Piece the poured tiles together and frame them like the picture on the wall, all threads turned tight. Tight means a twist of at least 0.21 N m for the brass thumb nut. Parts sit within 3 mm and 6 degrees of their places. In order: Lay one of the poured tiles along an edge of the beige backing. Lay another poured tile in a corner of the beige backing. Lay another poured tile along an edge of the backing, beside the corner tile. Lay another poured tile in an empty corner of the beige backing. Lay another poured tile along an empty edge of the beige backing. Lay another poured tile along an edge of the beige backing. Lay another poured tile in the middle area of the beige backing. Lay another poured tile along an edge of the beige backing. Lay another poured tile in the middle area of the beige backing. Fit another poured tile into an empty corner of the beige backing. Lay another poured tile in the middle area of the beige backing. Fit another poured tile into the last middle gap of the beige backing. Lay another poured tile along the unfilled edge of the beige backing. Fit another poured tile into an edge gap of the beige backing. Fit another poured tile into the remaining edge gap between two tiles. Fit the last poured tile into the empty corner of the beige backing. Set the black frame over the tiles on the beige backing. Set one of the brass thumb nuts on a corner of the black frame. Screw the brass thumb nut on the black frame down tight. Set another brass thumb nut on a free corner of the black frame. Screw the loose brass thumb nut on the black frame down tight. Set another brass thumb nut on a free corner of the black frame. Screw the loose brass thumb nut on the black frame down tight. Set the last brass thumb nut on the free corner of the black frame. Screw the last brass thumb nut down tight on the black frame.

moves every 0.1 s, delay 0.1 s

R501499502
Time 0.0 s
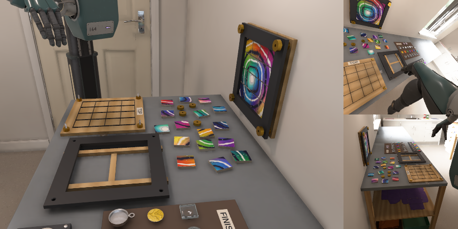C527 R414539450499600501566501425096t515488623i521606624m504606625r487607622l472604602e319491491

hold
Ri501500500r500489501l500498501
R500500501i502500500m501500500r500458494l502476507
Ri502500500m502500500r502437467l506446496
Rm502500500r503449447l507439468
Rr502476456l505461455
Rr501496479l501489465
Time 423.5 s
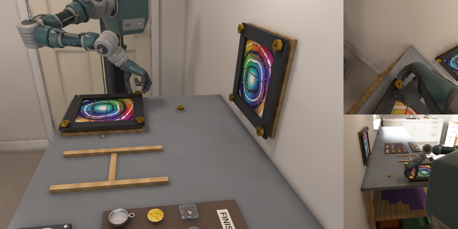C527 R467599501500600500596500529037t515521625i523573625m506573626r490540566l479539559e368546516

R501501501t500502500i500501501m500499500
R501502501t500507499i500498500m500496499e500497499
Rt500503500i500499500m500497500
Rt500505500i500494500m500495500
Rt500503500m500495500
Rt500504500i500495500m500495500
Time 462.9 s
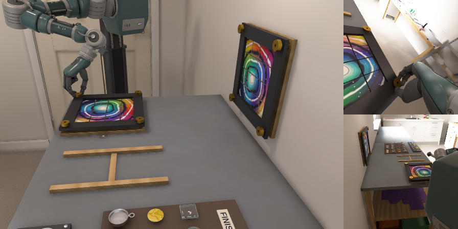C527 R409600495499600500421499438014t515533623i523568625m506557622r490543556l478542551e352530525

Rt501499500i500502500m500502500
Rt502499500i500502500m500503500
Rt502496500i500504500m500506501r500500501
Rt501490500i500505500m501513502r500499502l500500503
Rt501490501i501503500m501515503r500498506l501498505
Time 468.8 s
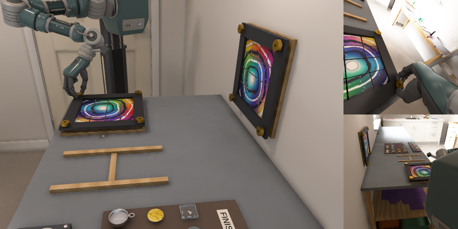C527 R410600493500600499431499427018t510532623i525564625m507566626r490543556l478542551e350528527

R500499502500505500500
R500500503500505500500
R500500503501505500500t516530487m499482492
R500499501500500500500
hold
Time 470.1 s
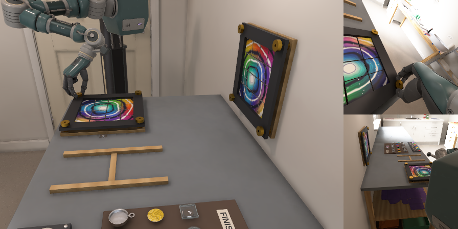C527 R410600493500600499428500430019t510531624i526564625m505566625r490543556l478542551e351529526

Rt502499500i500502500m500502500
Rt501497500i500504500m500504500
Rt503492500i499506500m501507500r500498504l500498504
Rt504493500i498504500m501505500l500499503
Rm502501500r500498507l501498506
Rt502499501m501498500r500500504l501499503
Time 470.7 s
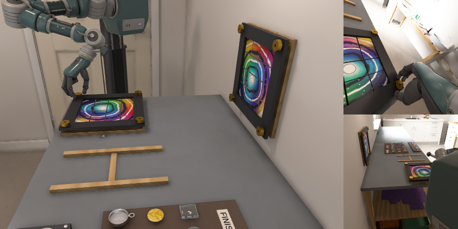C527 R410600493500600499428500431034t513523624i525571625m505573626r490541559l478540553e351529526

Rr500500504l500500502
Rr500500502l500500502
Rr500500502
Rr500500502
Rl500500502
R500496502t500497500i500503500m500503500r500499501
R501485502500499500500t500495500i500505500m500505500l501500501
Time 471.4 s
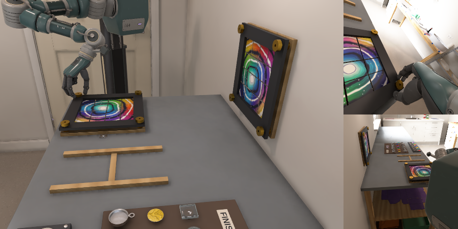C527 R410600493500600499428500431034t515522625i524571625m506571626r490541565l478539558e351529526

R505476498500496500500i500504500
R519477487500490500500
R532484475500485500500
R542492468500483500500
R545497465499483500500
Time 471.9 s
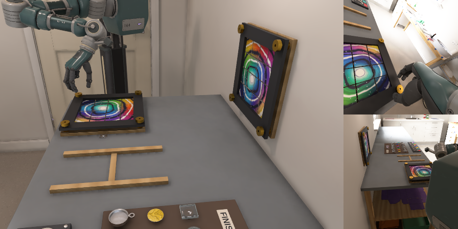C527 R417592489500600500436500423044t515517625i524576625m506576626r490540566l479539559e353530524

R546499466499483500500
R545499466499483500500
R545499466500483500500e531510481
R540499470499478500500
R524499482499463500500
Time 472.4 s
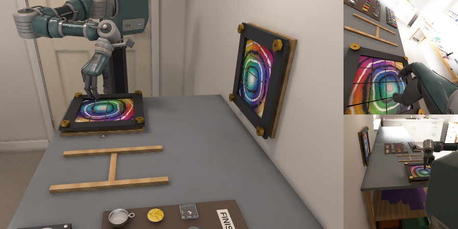C527 R440591471500600500462500408044t515517625i524576625m506576626r490540566l479539559e368538513

R508499495499450500500
R498498502499443500500
R498499503499444500500
R499500502499449500500
R500500501499455499500
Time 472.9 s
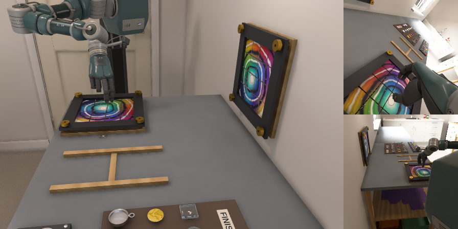C527 R446591467499600500540501408044t515517625i524576625m506576626r490540566l479539559e359533519

R500499501500459499500
R499499501500460499500
R499499501499460500500
R505499497499463500500e513504489
R521499485500471500500e531511477
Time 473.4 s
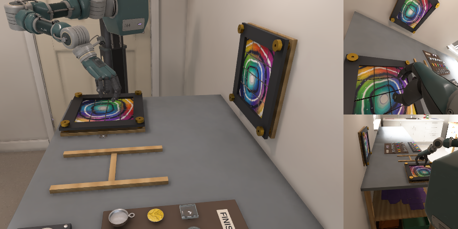C527 R446591466500600500591500458044t515517625i524576625m506576626r490540566l479539559e356531521

R537499473500478500500e548515468
R545500467500481500500
R545499466500482500500
R543499467499483500500
R538501471499483501500
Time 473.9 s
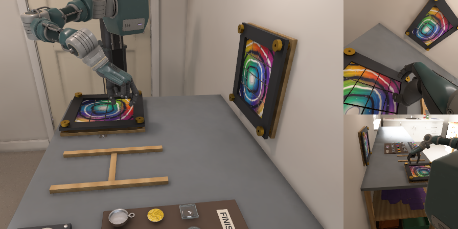C527 R463591454500600501600500498044t515517625i524576625m506576626r490540566l479539559e380538508

R529507478499483501500
R518512487499485500500
R507509495
R501502499499497500500
hold
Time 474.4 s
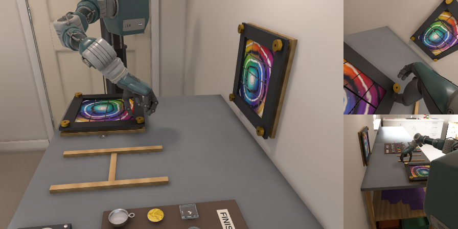C527 R477595444500600500597500524044t515517625i524576625m506576626r490540566l479539559e409541503

hold
R499505499t500502500i500499500m500498500
R498509498i500498500
R498511499
R499509500
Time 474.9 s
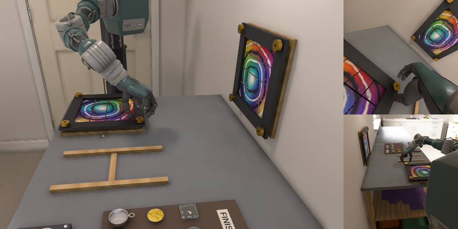C527 R476597443500600500597500524042t515518625i524575625m506575626r490540566l479539559e411542503

R500506502
R500504502
hold
R500500502
hold
